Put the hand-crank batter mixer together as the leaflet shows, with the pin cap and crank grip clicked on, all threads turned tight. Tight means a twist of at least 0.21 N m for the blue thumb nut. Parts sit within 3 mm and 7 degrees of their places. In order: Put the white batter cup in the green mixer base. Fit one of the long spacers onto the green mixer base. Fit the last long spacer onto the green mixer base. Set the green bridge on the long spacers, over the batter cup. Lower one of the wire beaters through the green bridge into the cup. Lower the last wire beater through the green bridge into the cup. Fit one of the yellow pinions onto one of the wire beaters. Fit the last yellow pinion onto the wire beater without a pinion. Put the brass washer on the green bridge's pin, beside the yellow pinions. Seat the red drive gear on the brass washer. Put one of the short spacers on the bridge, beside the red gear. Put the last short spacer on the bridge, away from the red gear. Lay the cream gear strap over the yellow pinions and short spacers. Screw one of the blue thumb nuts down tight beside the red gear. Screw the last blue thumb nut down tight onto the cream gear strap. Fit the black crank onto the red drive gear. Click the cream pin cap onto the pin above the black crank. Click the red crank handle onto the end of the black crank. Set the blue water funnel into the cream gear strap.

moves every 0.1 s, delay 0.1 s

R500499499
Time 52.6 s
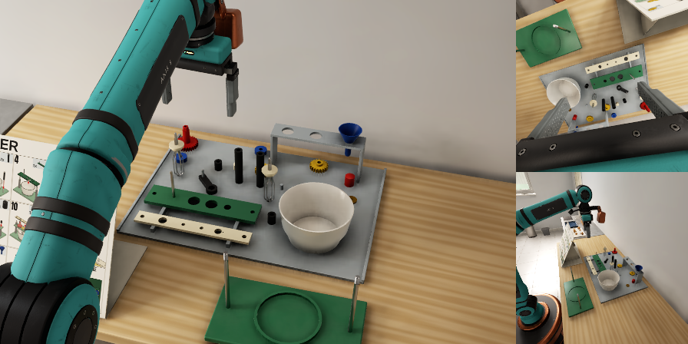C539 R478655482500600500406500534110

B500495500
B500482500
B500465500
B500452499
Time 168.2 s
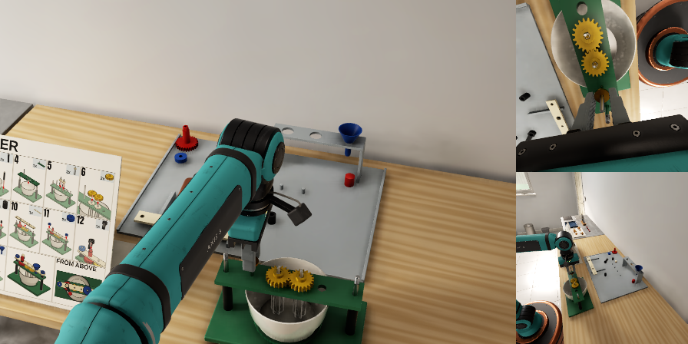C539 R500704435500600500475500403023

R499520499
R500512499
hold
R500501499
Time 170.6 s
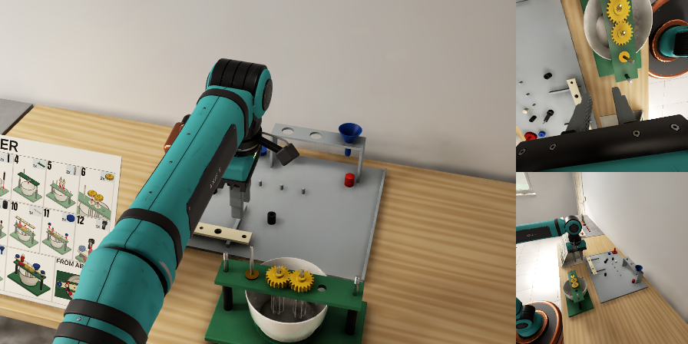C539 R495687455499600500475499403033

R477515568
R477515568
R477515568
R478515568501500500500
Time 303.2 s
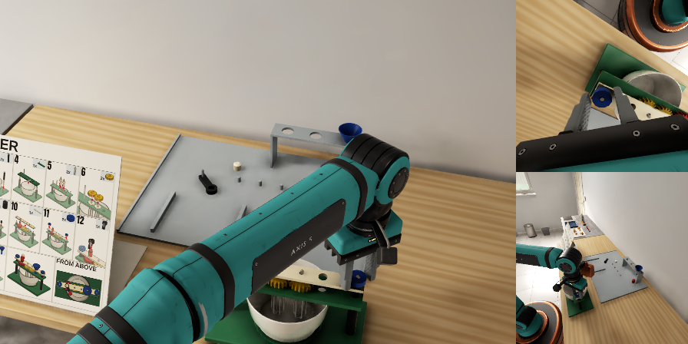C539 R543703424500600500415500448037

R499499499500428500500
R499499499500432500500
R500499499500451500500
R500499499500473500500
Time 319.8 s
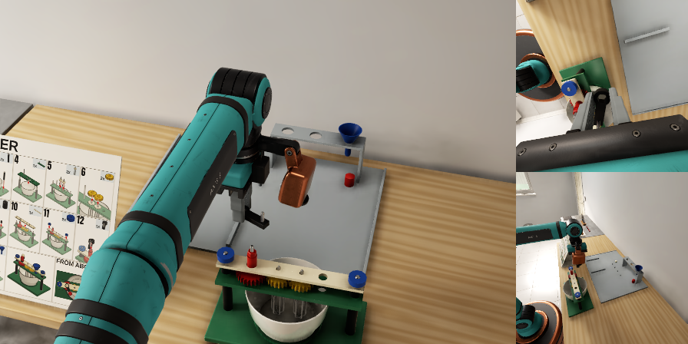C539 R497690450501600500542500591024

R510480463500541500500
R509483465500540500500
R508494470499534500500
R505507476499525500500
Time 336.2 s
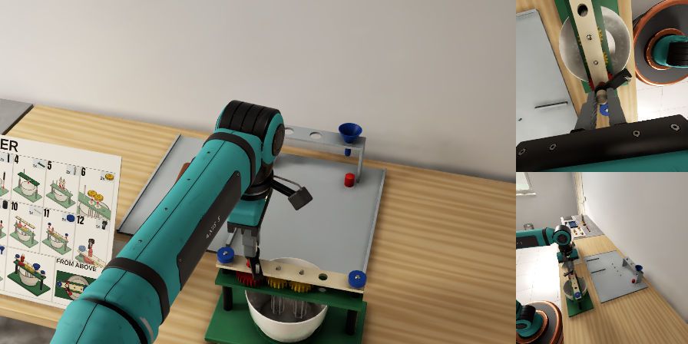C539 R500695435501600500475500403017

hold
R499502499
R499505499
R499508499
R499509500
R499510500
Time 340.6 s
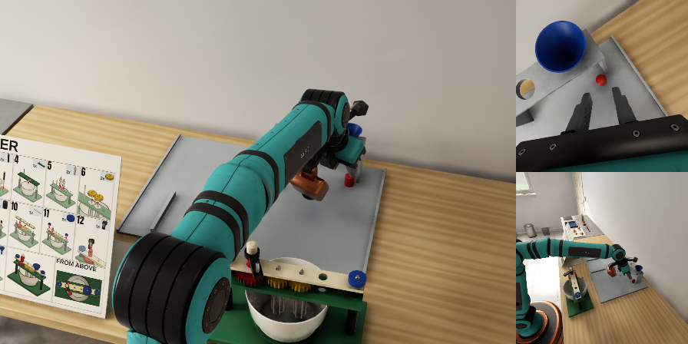C539 R551723523529588538580500440034

hold
hold
hold
hold
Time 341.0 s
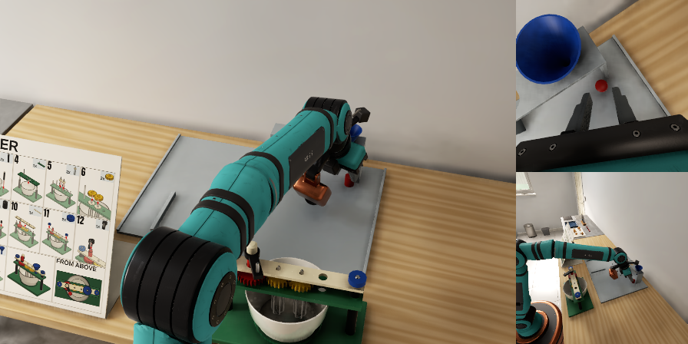C539 R553727524529588538580500440034

R501503501
R502507503
R504512505
R505514506
R505513505
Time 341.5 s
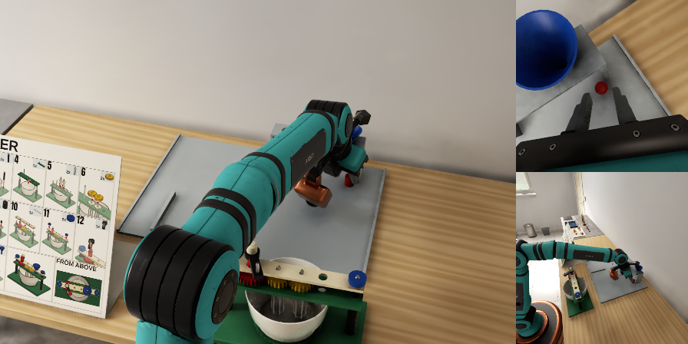C539 R554731526529588538580500440034

R504511504
hold
hold
hold
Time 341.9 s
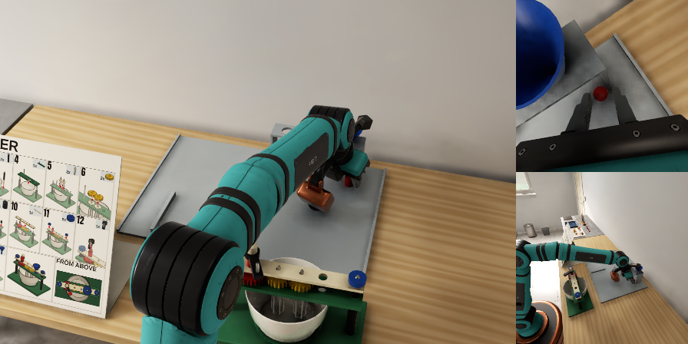C539 R555734527529588538580500440034

R499499500500500500466
hold
hold
hold
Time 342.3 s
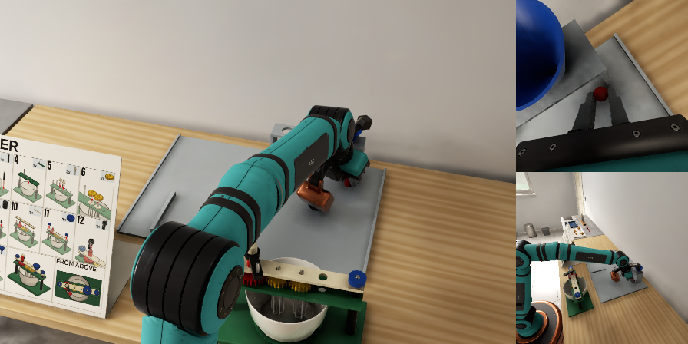C539 R555734527529588538580500440021

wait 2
R499490498
R497480496
R495463492
R492452486
R485450471501504500500
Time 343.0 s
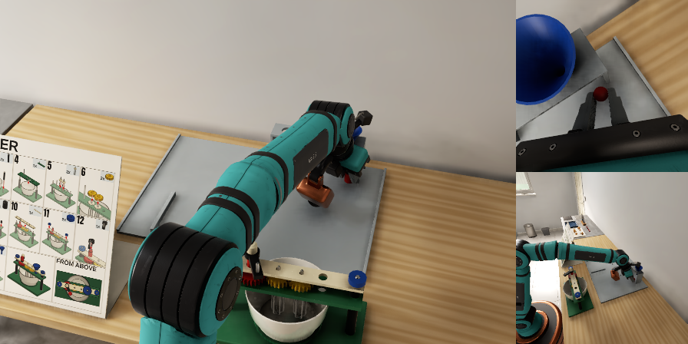C539 R554729527529588538580500440021

R477455456501508501500
R471463442501511501500
R468468436500512501500
R468472434500512500500
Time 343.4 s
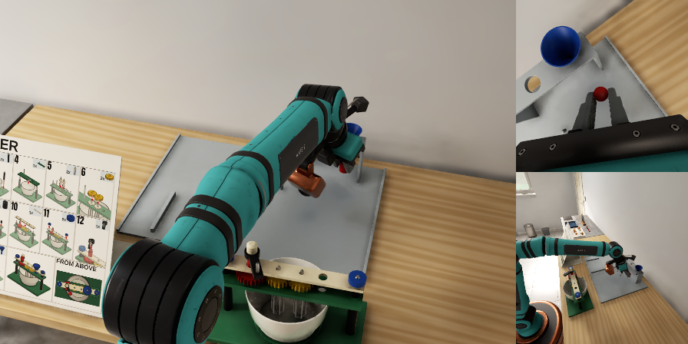C539 R547713513531588537575501434021

R467473434500512500500
R467473434500512500500
R467473434500512501500
R467473434500513501500
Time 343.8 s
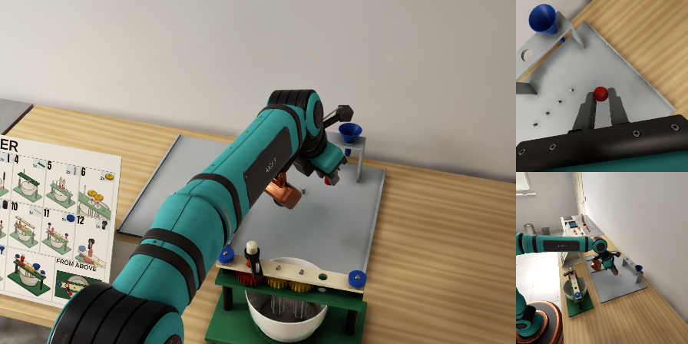C539 R536705492536587533565501424021

R467474434500513501500
R467473433501512501500
R467473433501512501500
R467473433500512501500
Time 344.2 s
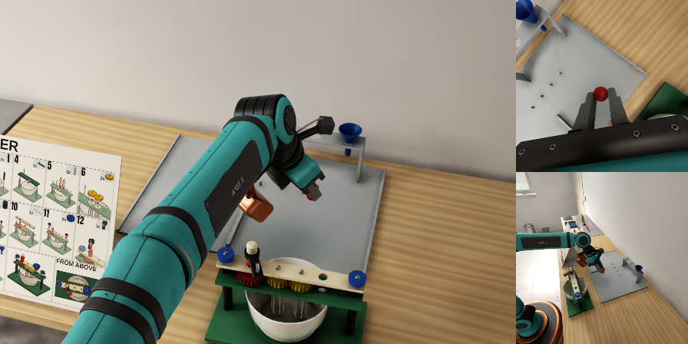C539 R527697473539587529556502417021

R467473434500512501500
R468473434500512500500
R467473433500512500500
R467473433500513500500
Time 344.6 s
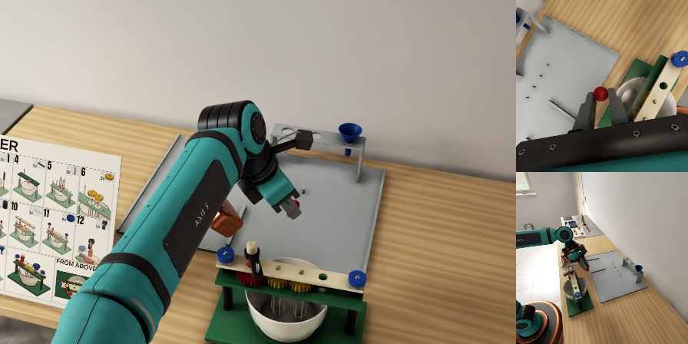C539 R516689452542587524544503410021

R468475435500512501500
R472486443500511501500
R477499454500509501500
R485512471
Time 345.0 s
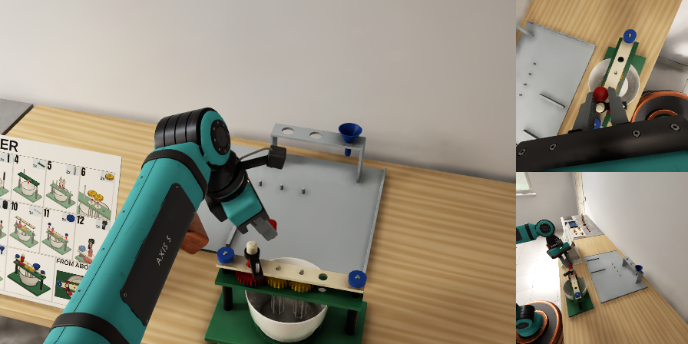C539 R506681431545587519532504405021

R492518485
R497515495
hold
hold
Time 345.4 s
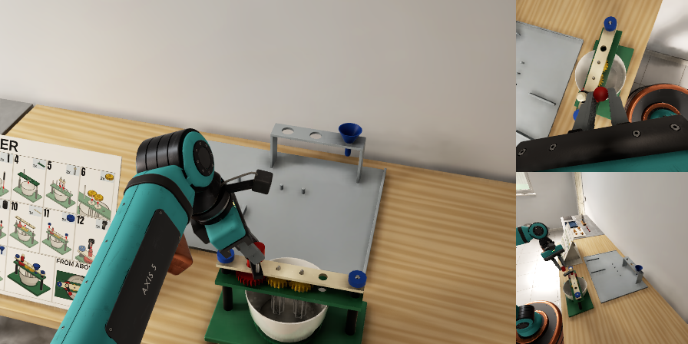C539 R502686424545588516527504404021

hold
R500499499
hold
R500500499
R500502499
R500504498
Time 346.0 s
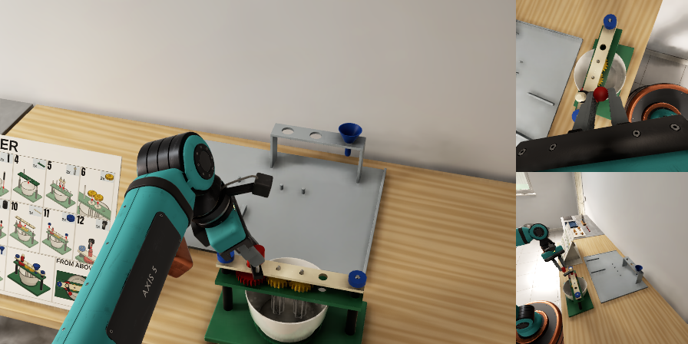C539 R502687424545588516527504404021

R500505498
R500506499
R500506499
R500506500
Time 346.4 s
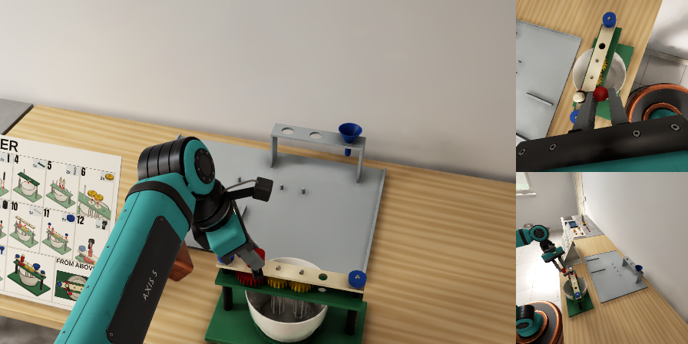C539 R502689424545588516527504404021

R499506499
R499505500
R499505499
R500505500
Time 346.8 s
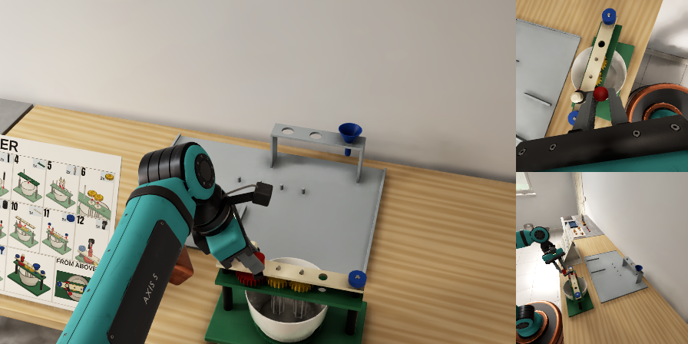C539 R502691424545588516527504404021

R500506499
hold
R499503499
hold
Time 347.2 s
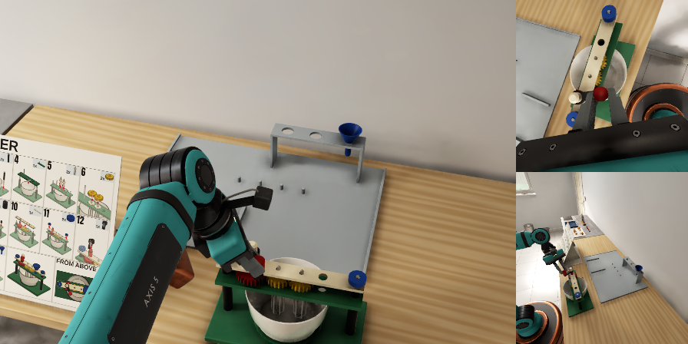C539 R502693424545588516527504404021

hold
hold
hold
R502499500500495500500
R504500500500490500500
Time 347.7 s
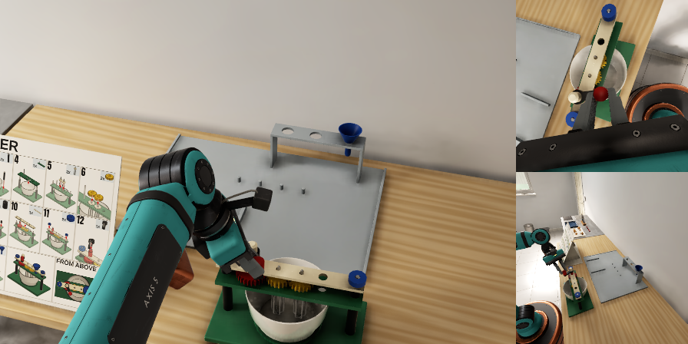C539 R502693424545588517528504404021

R504500500501490500500
R503500500501493500517
R501500500
hold
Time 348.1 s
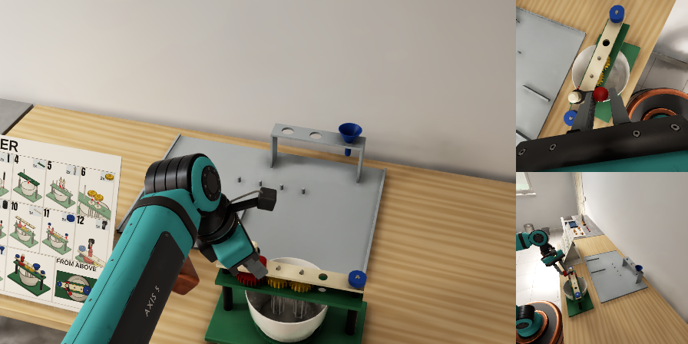C539 R503693424543588521536505407035

hold
R499498499
R496492497
R493486496499500500500
R492482498496502504500
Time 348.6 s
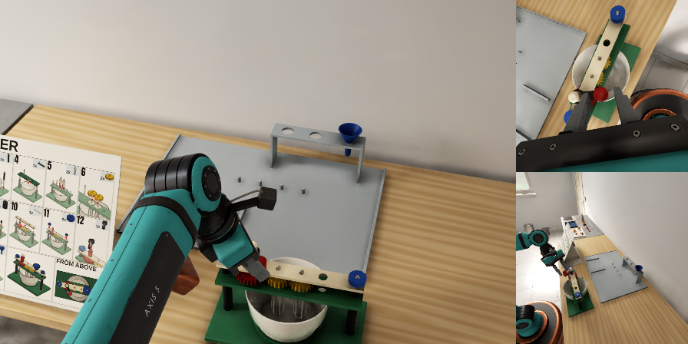C539 R502691424543588521537505407038

R493483502491503509500
R496490509484506516500
R499497515479507522500
R502501518475509525500
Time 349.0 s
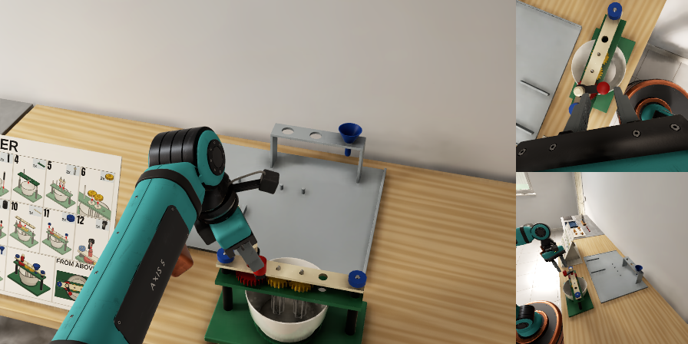C539 R500687425531595507532497405038

R503502518475509525500
R502504514481507519500
R501506508488505513500
R500508502
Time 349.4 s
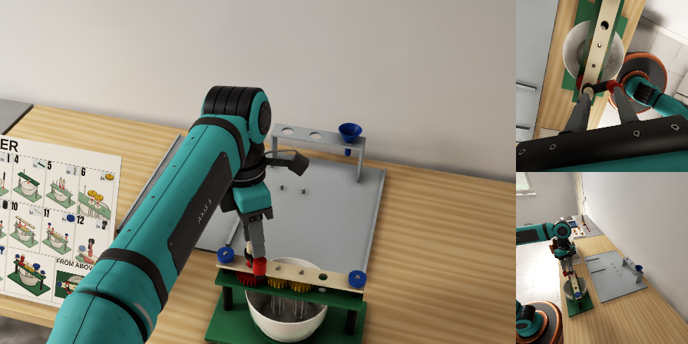C539 R501689431508598483527482405038

R499509500
R499509499501500501500
R500510499
R500513499
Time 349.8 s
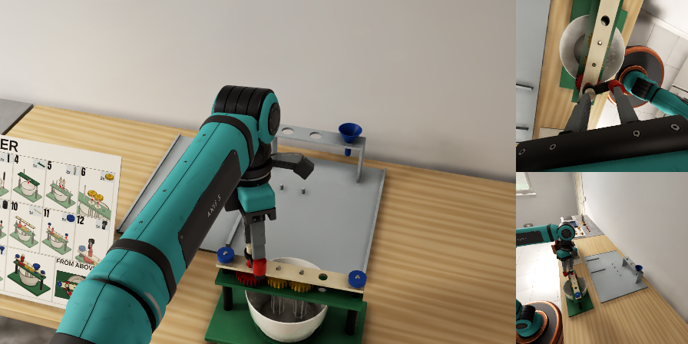C539 R501690431505598482526482405037

R500515499501500500500
hold
R500514500
R500508500
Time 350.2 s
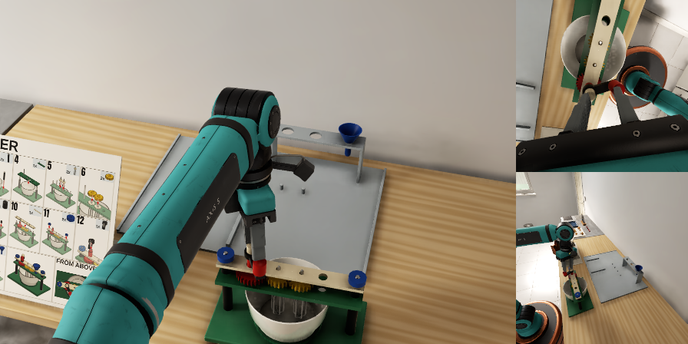C539 R501691431505599485526484405038

R500502500498500500500
R500496500497500500500
R500491499497500500500
R500490499
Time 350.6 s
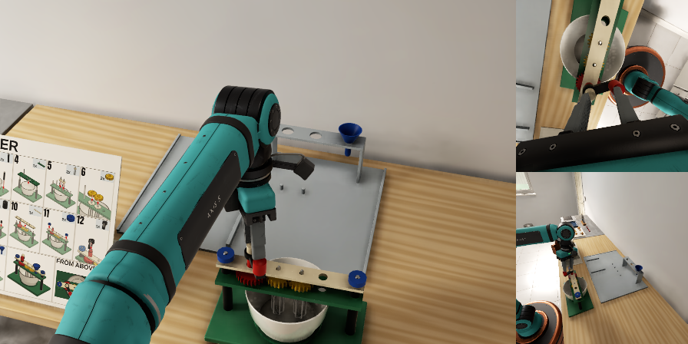C539 R501690431505598482526482405038

hold
hold
hold
hold
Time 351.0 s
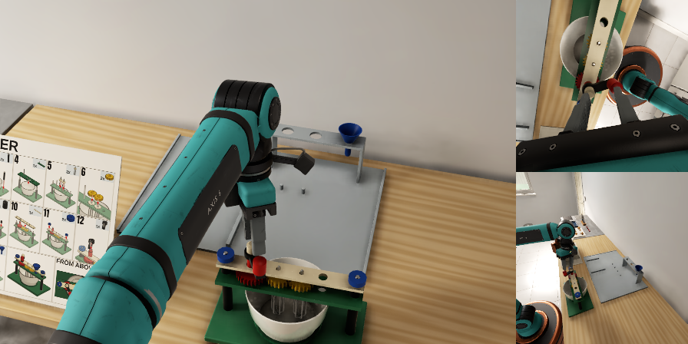C539 R501688431505598481526481405038

R501492502500500500528
R503487507501499499500
R510488521
R518495537503498498500
R525502553504497498500
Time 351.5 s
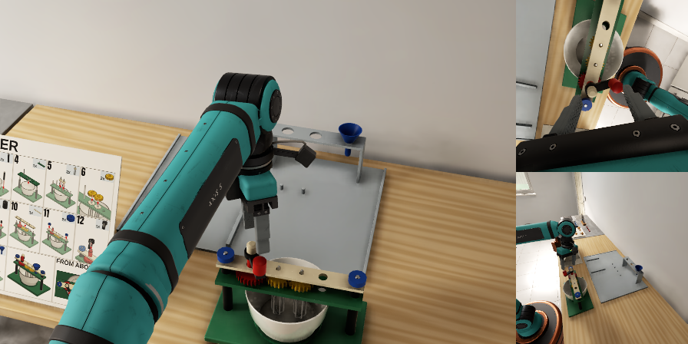C539 R503685434506598482527481405066

R530505562505496498500
R531506566505496498500
R532505567505496498500
R532505568505496497500
